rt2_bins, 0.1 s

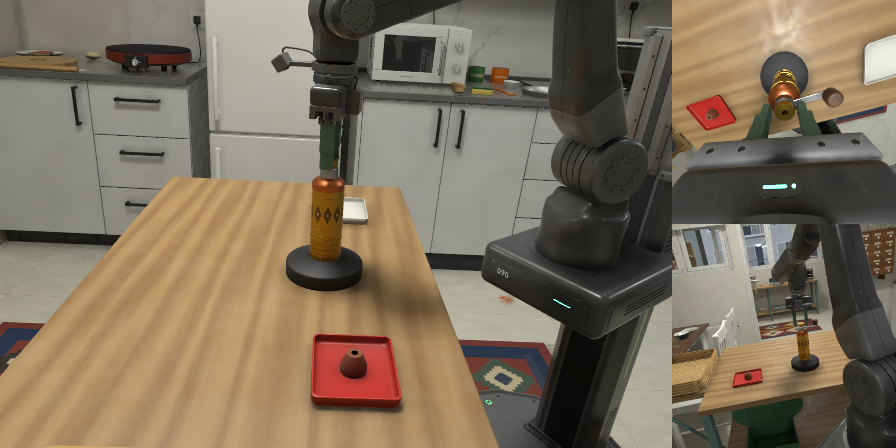R 503 -209 210, 0 0 -100, -74 -67 0, 37. Camera 991 470 452, -55 -74 -39, -81 58 6

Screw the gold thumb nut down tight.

0 128 128 128 127 129 135 255
